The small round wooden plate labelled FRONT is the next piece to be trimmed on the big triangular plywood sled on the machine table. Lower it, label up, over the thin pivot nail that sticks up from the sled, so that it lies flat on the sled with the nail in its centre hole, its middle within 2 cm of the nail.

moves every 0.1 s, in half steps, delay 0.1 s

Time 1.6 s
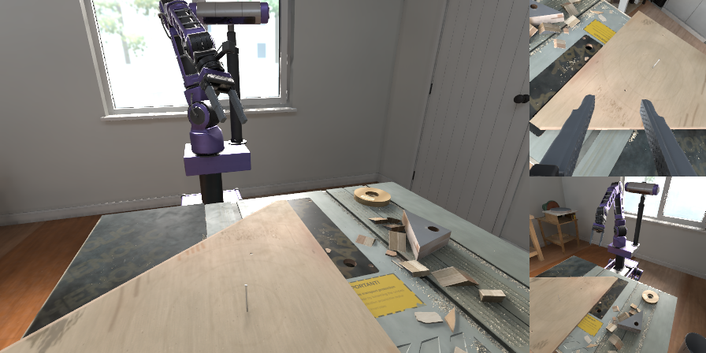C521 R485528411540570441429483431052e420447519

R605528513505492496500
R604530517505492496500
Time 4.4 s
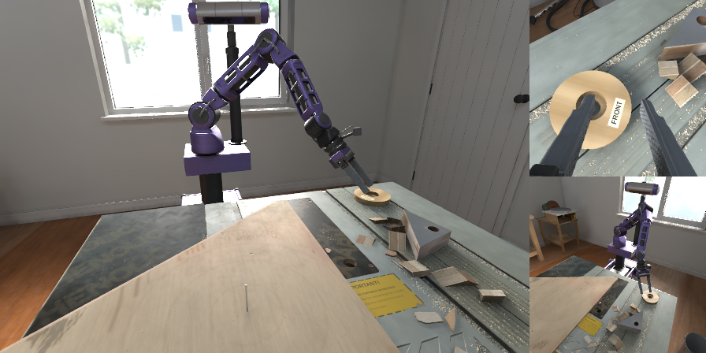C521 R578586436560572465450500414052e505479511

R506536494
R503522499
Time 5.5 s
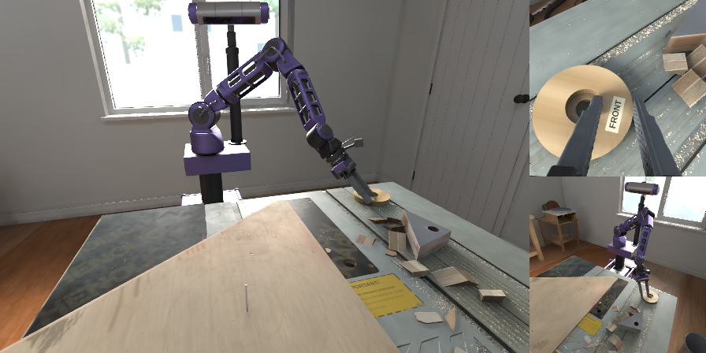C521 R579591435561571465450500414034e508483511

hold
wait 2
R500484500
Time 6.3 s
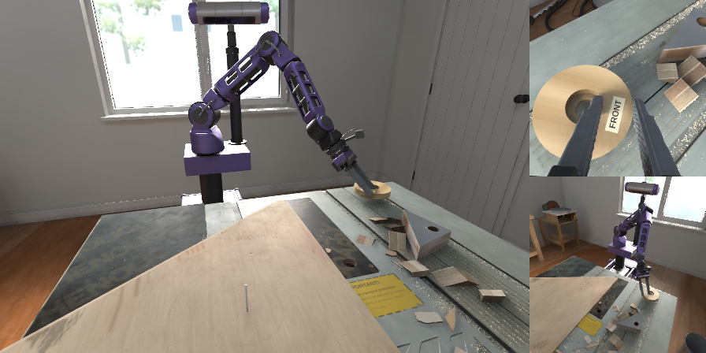C521 R578581434561571465450500413034e502476509

R498484499e489490498
Re498500499
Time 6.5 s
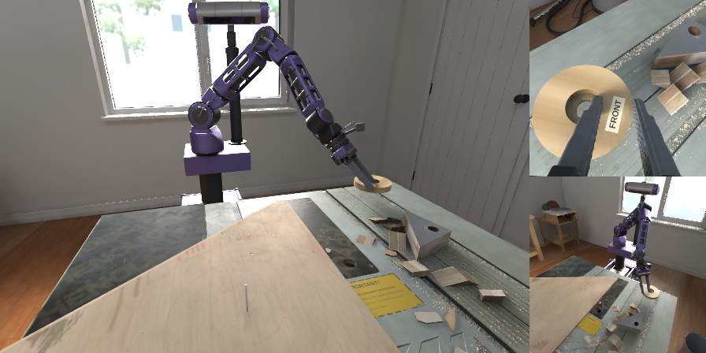C521 R578579434560571465450500413034e500475509

hold
R498498496
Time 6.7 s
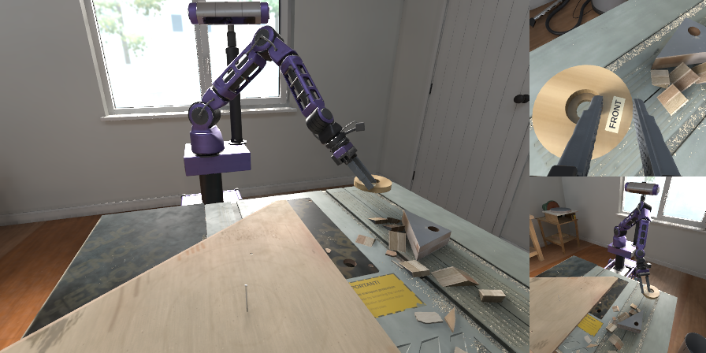C521 R578579434561571465450500413034e500475509

R485488483500504500500
R469476464500510500500
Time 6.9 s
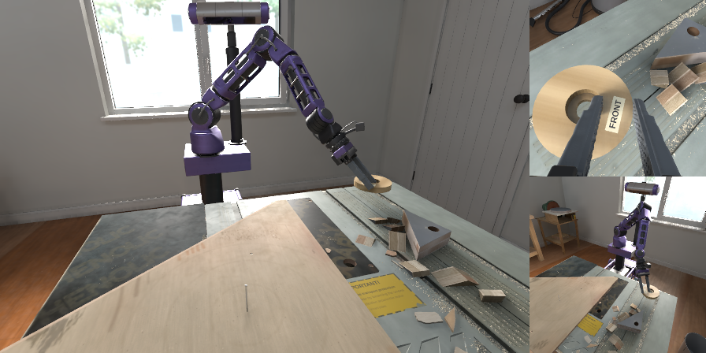C521 R577578432560571464449500414034e499474508

R448470441500514500500
R434470426500516500500
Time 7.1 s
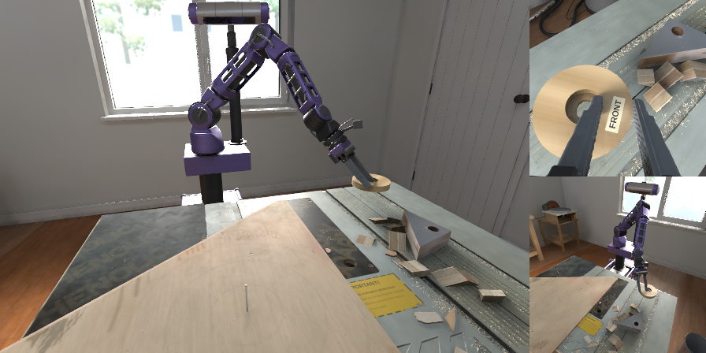C521 R572575426558571461445500417034e496471506

R428476418500518500500
R426482416500520500500
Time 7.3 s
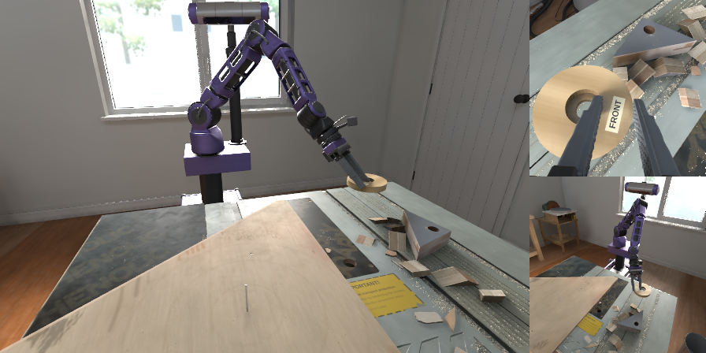C521 R564572418556571457439500420034e493469502

R424486415500520500500e484494470
R424486415500518500500e487498469
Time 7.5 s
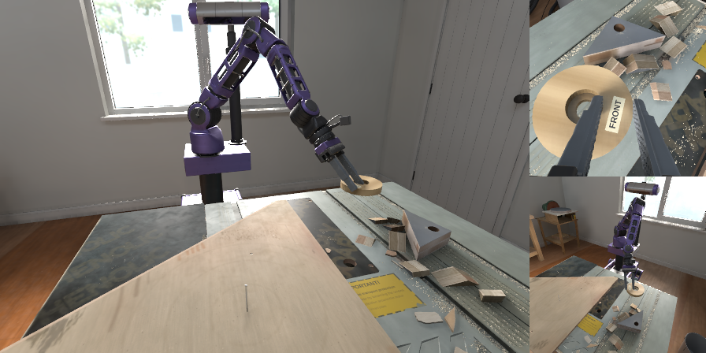C521 R555571409552571453434500425034e491469499

R424490415500518500500
R424492415500518500500
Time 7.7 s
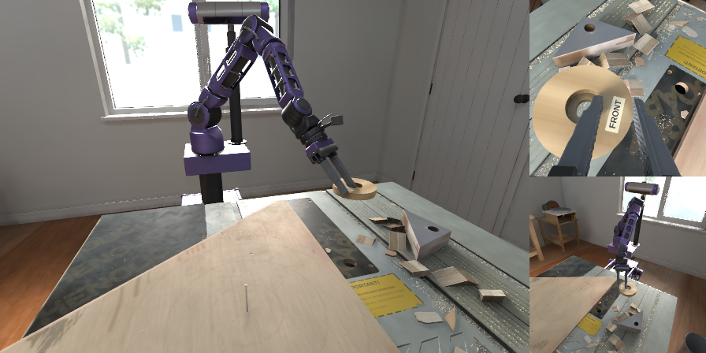C521 R547570400549572450429500430034e490469495

R423492414498518499500
R423492414498520499500
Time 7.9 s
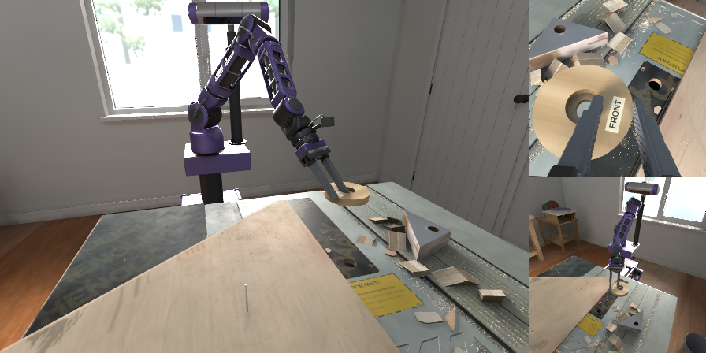C521 R539569391546571447424500435034e488469491

R424494415500520500500e494514462
R424496415500518500500e497520462
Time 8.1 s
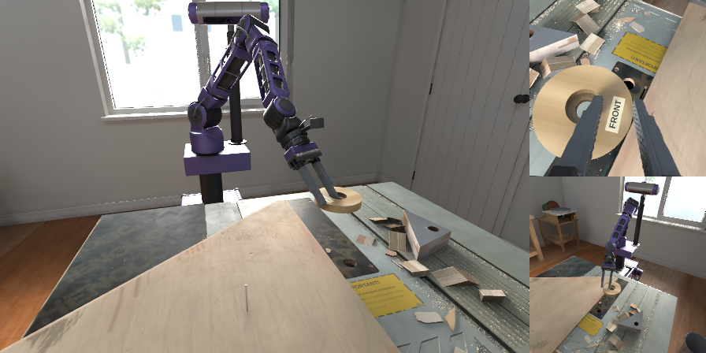C521 R530568381542571444420500441034e487471486

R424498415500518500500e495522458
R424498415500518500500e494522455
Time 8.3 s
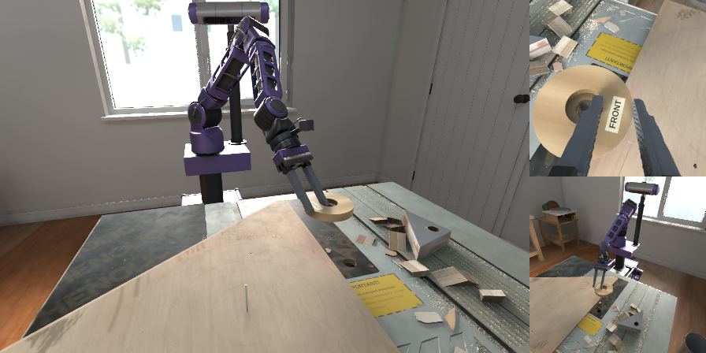C521 R522568372538571441416500446034e486473482

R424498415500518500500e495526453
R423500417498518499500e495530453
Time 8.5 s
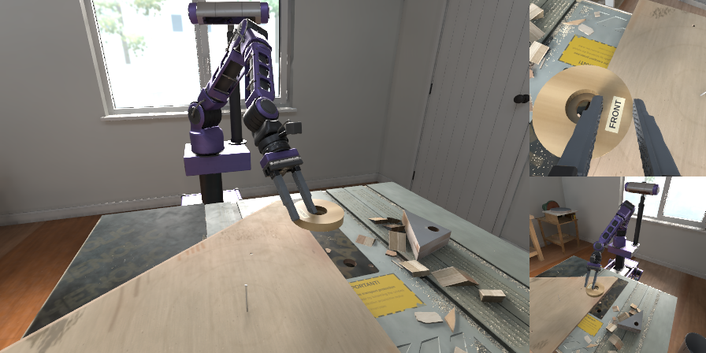C521 R514568363534572439412500452034e486476477

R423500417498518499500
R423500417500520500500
